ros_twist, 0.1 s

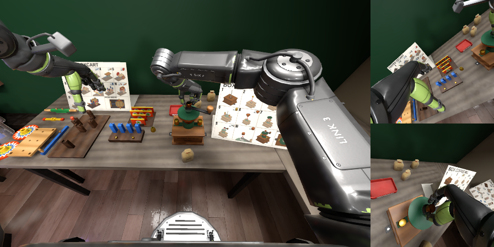R 547 -11 220, 1 0 -100, 57 -82 0, 23, tips 15 28 124, 24 66 125, 7 66 125, -10 40 62, -21 39 56. L 431 299 328, 0 0 -100, -100 0 0, 96, tips 15 12 123, 21 -106 124, 4 -106 125, -13 -107 122, -28 -104 102. Base. Head 0 47. Camera 103 3 559, 69 0 -73, 0 -100 0

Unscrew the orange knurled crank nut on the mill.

right_twist: {linear: {x: -0.003, y: -0.002, z: -0.008}, angular: {x: -0.04, y: 0.03, z: -1.79}}
right_gripper: {position: 0.017}
right_thumb: {thumb_x: 0.005, thumb_y: -0.011, thumb_z: 0.002}
right_index: {index_x: 0.000, index_y: -0.019, index_z: 0.000}
right_middle: {middle_x: 0.000, middle_y: -0.017, middle_z: 0.000}
right_ring: {ring_x: 0.000, ring_y: 0.000, ring_z: 0.000}
right_little: {little_x: 0.000, little_y: 0.000, little_z: 0.000}
left_twist: {linear: {x: 0.000, y: 0.000, z: 0.000}, angular: {x: 0.00, y: 0.00, z: 0.00}}
left_gripper: {position: 0.096}
left_thumb: {thumb_x: 0.000, thumb_y: 0.000, thumb_z: 0.000}
left_index: {index_x: 0.000, index_y: 0.000, index_z: 0.000}
left_middle: {middle_x: 0.000, middle_y: 0.000, middle_z: 0.000}
left_ring: {ring_x: 0.000, ring_y: 0.000, ring_z: 0.000}
left_little: {little_x: 0.000, little_y: 0.000, little_z: 0.000}
cmd_vel: {linear: {x: 0.000, y: 0.000}, angular: {z: 0.00}}
head: {pan: 0.00, tilt: 0.00}
